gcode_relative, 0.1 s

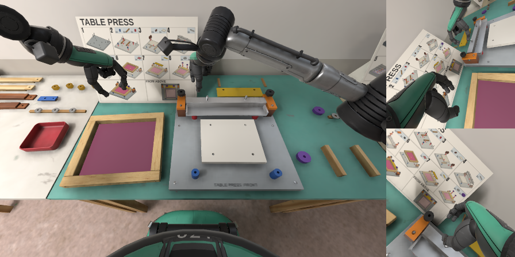R 553 -12 129, 1 0 -100, 99 16 1, 39, tips 15 20 124, 23 74 125, 6 74 125, -10 40 66, -21 39 59. L 500 248 149, -1 1 -100, -71 70 2, 39, tips 15 -20 124, 24 -74 125, 7 -74 125, -9 -40 66, -22 -39 59. Base. Head 0 46. Camera 143 0 441, 57 0 -82, 0 -100 0

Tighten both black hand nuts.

T1 G91 G1 X-0.1 Y-16.0 Z0.0 A-0.1 B-0.1 C6.7 S39.5
T2 G91 G1 X3.9 Y-14.7 Z-1.3 A0.0 B0.0 C6.2 S39.0
